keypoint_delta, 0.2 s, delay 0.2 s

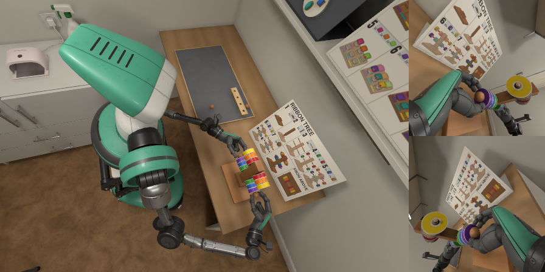R 343 855 126, -29 -7 95, 93 22 30, 31, tips 15 24 124, 24 70 125, 6 70 125, -10 42 59, -22 40 53. L 282 855 320, 29 -6 -95, -94 -19 -28, 35, tips 14 -21 125, 24 -70 126, 6 -72 125, -10 -42 59, -22 -41 53. Base. Camera 1783, 12 90 43, 99 -13 0

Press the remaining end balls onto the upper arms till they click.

R495493457488511496496511501t500499500i500501500m501501500r500500505l500499505 L490496552497509501490504496t501499500i499499500m501500500r500501506l501501506 B500500500
